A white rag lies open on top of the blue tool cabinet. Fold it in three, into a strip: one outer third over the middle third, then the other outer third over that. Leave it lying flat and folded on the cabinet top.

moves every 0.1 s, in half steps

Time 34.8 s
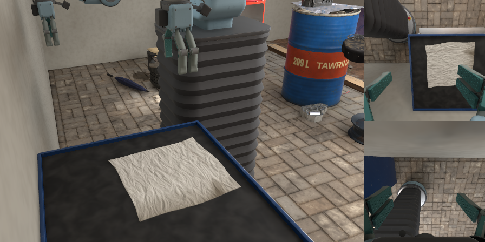C528 R377584566500600500462500593120e430546587 L496570453500600500538500408120e556505449

hold
L500504500500504500500
L504524494498514498500
L509556489498530496500
L513588485496548494500
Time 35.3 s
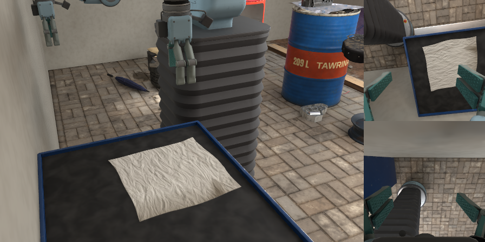C528 R377584566500600500462500593120e430546587 L498579452502600500523499403120e556512447

L519610487495558494500e503614490
L524620496495562494500e512636499
L528614506493558493500e517630515
L529594512493546493500e518606524
L525566514495532494500
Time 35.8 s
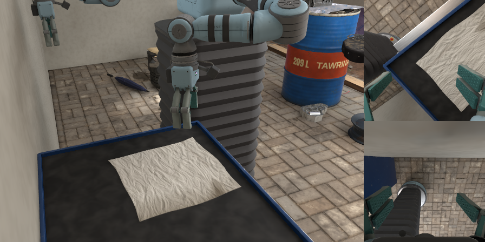C528 R377584565500600500462500593120e430546587 L504608452506600494473496404120e560544449

L515534511496518496500
L506512504
hold
hold
hold
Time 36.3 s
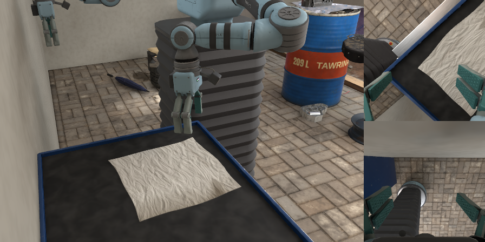C528 R377584566500600500462500593120e430546587 L505611453507599492468495405120e561549451

L500508500504500502460
L498514500507502507460
L496518500507500509460
L498520500504500506460
L500522500502500504460
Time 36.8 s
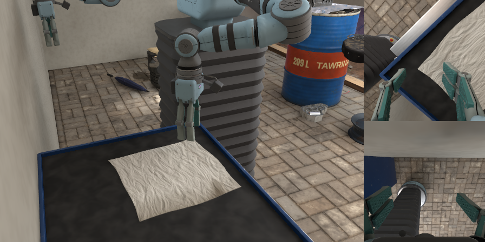C528 R377584566500600500462500593120e430546587 L505615453502600497467498405065e562544450

L498520500500500502460
L498520500500500500464
L500518502
L502518502
L500516500
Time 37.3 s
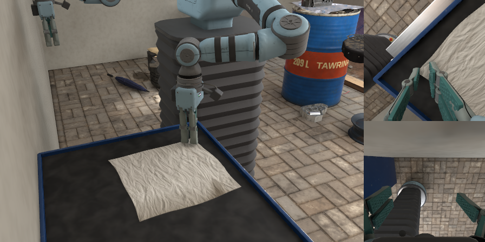C528 R377584566500600500462500593120e430546587 L505621453502600497468498405020e563554454

L500510500
hold
hold
hold
L500508500
L500510500500500500490
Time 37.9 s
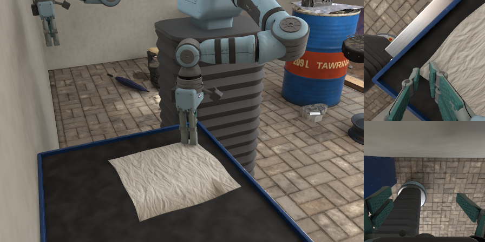C528 R377584566500600500462500593120e430546587 L505621453502600497468498405020e563556454

L500512498500500500490
L500512496
L500512496500500498495
L500512496
L502512496500500500495
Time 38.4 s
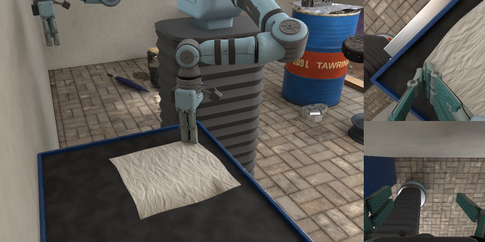C528 R377584566500600500462500593120e430546587 L504622453502600496467497405004e563557455

L502512494
hold
hold
hold
L497478490504512494500
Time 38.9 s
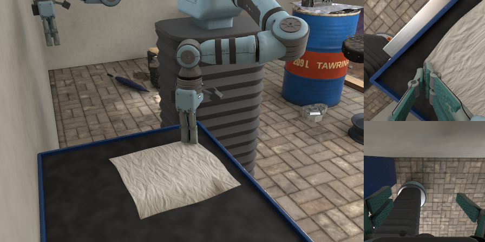C528 R377584566500600500462500593120e430546587 L504622452501600496467496406002e563556455

L491444483509526493500
L480434478508536497500
L470440474506542500500
L465456467502548502500
L459470463498552506500
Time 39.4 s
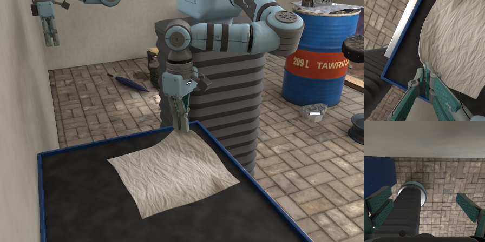C528 R377584566500600500462500593120e430546587 L498607446502600501438503422002e557553451

L455490456498554506500
L455510456498552504500
L459528463498550502500
L465542467496548500500
L476556478496540500500
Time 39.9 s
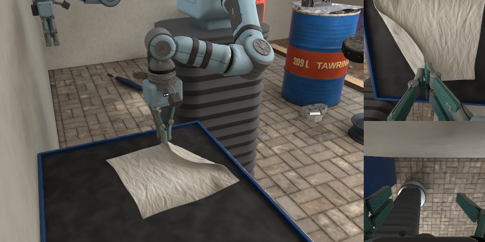C528 R377584565500600500462500593120e430546587 L487611435500600502409501459002e541568456

L485560489496532502500
L492540495496518502500
L498512498496506502500
hold
hold
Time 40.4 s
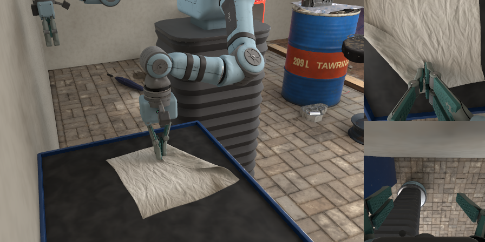C528 R377584566500600500462500593120e430546587 L485620433500600500404500473002e538573459

L500498500500500500518
hold
hold
hold
L502496500500500500506
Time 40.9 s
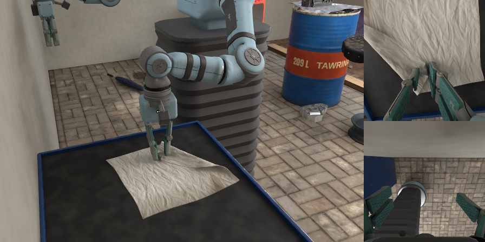C528 R377584566500600500462500593120e430546587 L485620433500600500404500473020e538573459

L513472493500502500500
L525450484500506500505
L544448471502512496500
L563460461503516492506
L578472452505516490500
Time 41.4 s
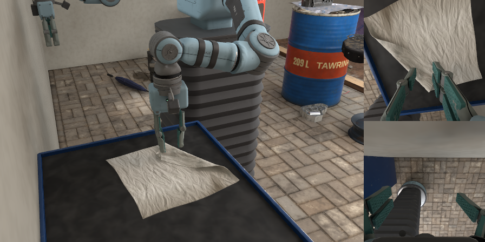C528 R377584566500600500462500593120e430545587 L494610428502600500402502481038e547562452

L583484446509516491506
L585492445509516489500
L585498447507516485500
L580504448505516486500
L576508452503516488500
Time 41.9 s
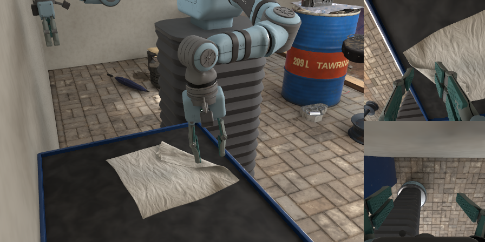C528 R377584566500600500462500593120e430546587 L517608413512599507401513497044e555548448

L570510457501516492500
L561512465500516496500
L538508477
L513502493
hold
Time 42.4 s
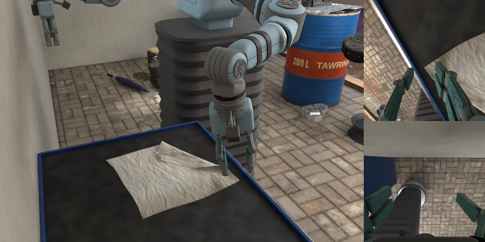C528 R377584566500600500462500593120e430546587 L529610405516598507401515507044e557544448

hold
L498500502500502500500
hold
L497514510502496504477
L492538527503490508500
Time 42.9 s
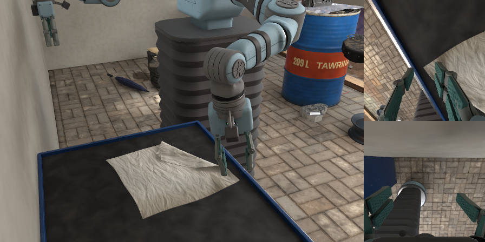C528 R377584566500600500462500593120e430546587 L529611406515599507401515506042e557544448

L493548532510490521500
L499544516519494540500
L504528500515496539500
L504518494506498523500
L500510496
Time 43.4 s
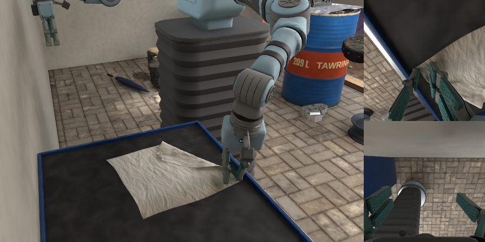C528 R377584566500600500462500593120e430545587 L529621409490598518401490501020e561543449

L498512500
L498512500500500500490
L498512500502500504490
L498512500502500506492
L498512500
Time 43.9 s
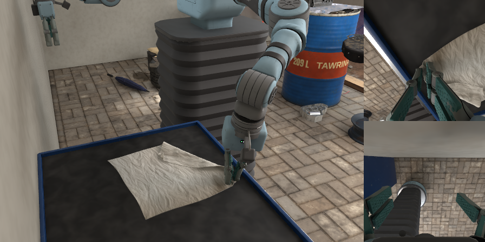C528 R377584566500600500462500593120e430546587 L528621410489598518401488501008e561544449

L498512502502500500495
hold
L498512500
hold
hold
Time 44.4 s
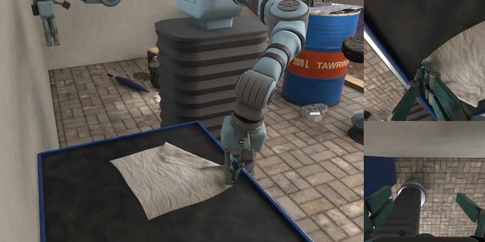C528 R377584566500600500462500593120e430546587 L528621409488598518401487501001e560545449

hold
L492480497505486486500
L485448493508472473500
L473434486500460474500
L461438483487452481500
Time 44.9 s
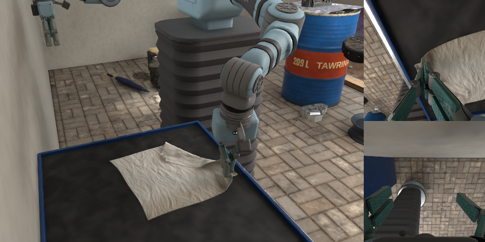C528 R377584565500600500462500593120e430546587 L524613407497598518401500483000e556546448

L456450478483446487500
L450468476483442493500
L456486476484450497500
L475498486
hold
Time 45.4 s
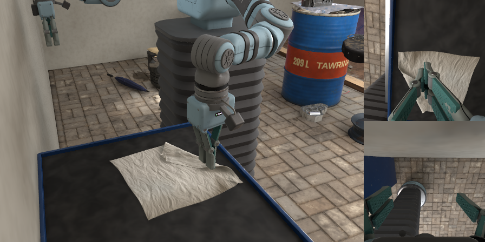C528 R377584566500600500462500593120e430546587 L514605402499600505417502445000e550549448

hold
hold
L517500511498518494519
L535504519499538488537
L544510522503548484500
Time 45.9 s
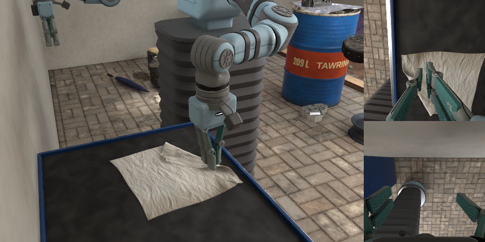C528 R377584566500600500462500593120e430546587 L517606404505600504410506457016e553547448

L546518522509550485525
L542524521511548489500
L537524517509540493500
L521514510504524494500
L508502505502508498500
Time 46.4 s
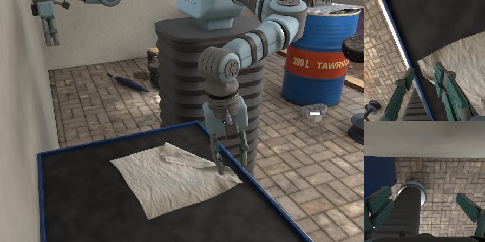C528 R377584566500600500462500593120e430546587 L527611408516599506402516493040e558543448

hold
hold
L502522502496500502484
L504544502495500510500
L506544500510500529500
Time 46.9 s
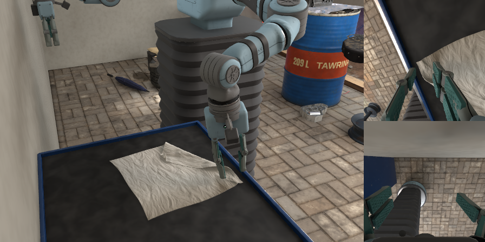C528 R377584566500600500462500593120e430546587 L527616409513599505401514494028e560542448

L506532495522498546500
L505520492515498535500
L502512496
L500508498500500502500
L498510500500500500490
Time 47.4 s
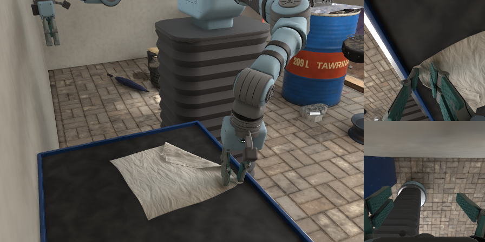C528 R377584566500600500462500593120e430546587 L529621408491598515401492494024e561543449

L496510500500500502490
L498510498500500504490
L500510498500500506497
L500510500500500506493
L498510500
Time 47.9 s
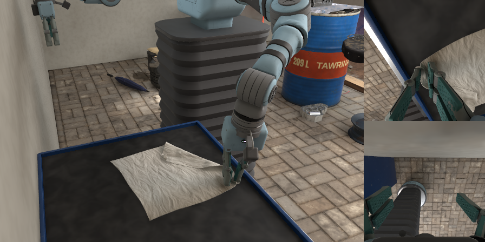C528 R377584566500600500462500593120e430546587 L528621408487598514401488494013e561541449

L496512500502500500494
L498510500502500500495
L498510500
hold
hold
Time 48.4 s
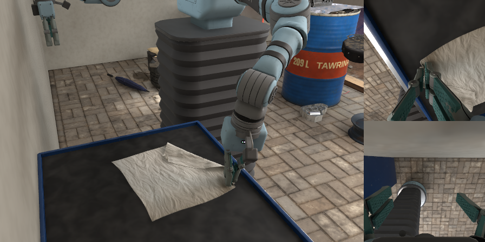C528 R377584566500600500462500593120e430546587 L528621408487598514401487494002e561543449

hold
hold
hold
L490478497501486482500
L481446492501470466500
L469436483496456472500
